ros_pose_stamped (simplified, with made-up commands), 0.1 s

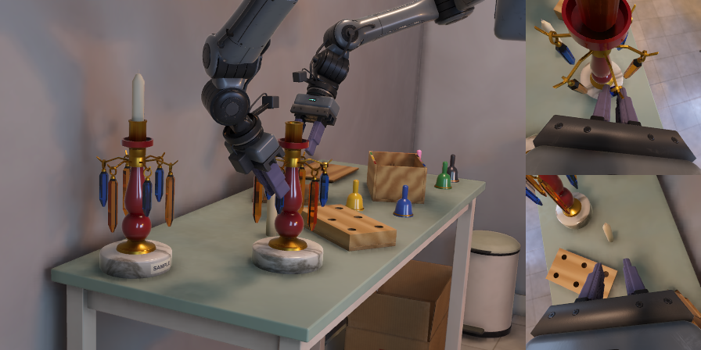R 492 -210 175, 15 54 -83, 97 -26 0, 36. L 441 147 164, -32 -51 -80, -84 53 0, 15. Base. Camera 21 1584 518, 29 -93 -22, -95 -31 4
right_pose: {position: {x: 0.4924, y: -0.2105, z: 0.1755}, orientation: {x: -0.757, y: -0.583, z: -0.234, w: 0.179}}
right_gripper: {position: 0.0357}
left_pose: {position: {x: 0.4406, y: 0.1472, z: 0.1643}, orientation: {x: 0.457, y: -0.831, z: 0.153, w: 0.277}}
left_gripper: {position: 0.0148}
base: {forward: 0.0000, left: 0.0000, turn_left: 0.000}

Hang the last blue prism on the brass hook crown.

right_pose: {position: {x: 0.4922, y: -0.2104, z: 0.1754}, orientation: {x: -0.757, y: -0.583, z: -0.234, w: 0.179}}
left_pose: {position: {x: 0.4408, y: 0.1477, z: 0.1643}, orientation: {x: 0.458, y: -0.830, z: 0.153, w: 0.278}}
left_gripper: {position: 0.0358}
base: {forward: 0.0000, left: 0.0002, turn_left: 0.000}
